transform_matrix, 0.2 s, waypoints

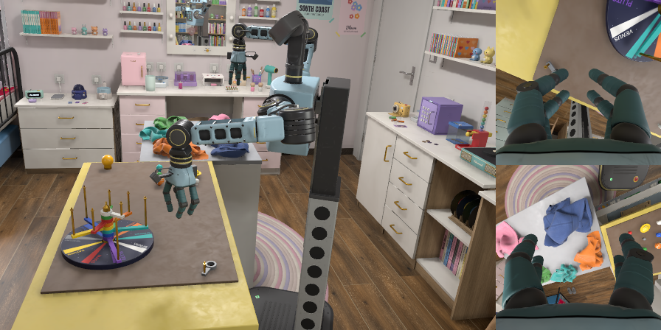R 354 -442 371, 0 0 -100, 0 100 0, 112, tips 19 -66 131, 19 66 131, -19 66 131, -19 -66 131. L 271 544 181, 1 1 -100, 79 -61 0, 28, tips 19 22 131, 19 -22 131, -19 -22 131, -19 22 131. Base. Camera -134 1639 766, 18 -92 -36, -98 -22 5
right matrix: -1.000 0.000 0.001 0.354 0.000 1.000 -0.002 -0.442 -0.001 -0.002 -1.000 0.371; gripper: 0.112; thumb: 0.019 -0.066 0.131; index: 0.019 0.066 0.131; middle: -0.019 0.066 0.131; ring: -0.019 -0.066 0.131
left matrix: 0.613 0.790 0.011 0.271 0.790 -0.613 0.008 0.544 0.013 0.004 -1.000 0.181; gripper: 0.028; thumb: 0.019 0.022 0.131; index: 0.019 -0.022 0.131; middle: -0.019 -0.022 0.131; ring: -0.019 0.022 0.131
base: 0.000 0.000 0.000

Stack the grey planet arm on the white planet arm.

right matrix: -1.000 0.000 0.003 0.354 0.000 1.000 -0.002 -0.442 -0.003 -0.002 -1.000 0.371
left matrix: 0.350 0.937 0.005 0.203 0.937 -0.350 0.001 0.549 0.003 0.004 -1.000 0.158
